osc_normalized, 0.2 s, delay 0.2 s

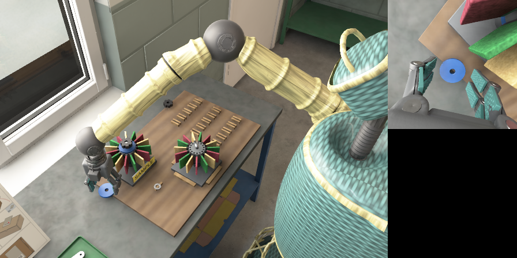R 703 314 48, 0 0 -100, -88 -47 0, 73. Camera 59 681 1046, 40 -56 -73, -81 -59 0

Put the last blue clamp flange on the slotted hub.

[-0.002, 0.002, -0.030, 0.000, 0.000, 0.000, -0.31]
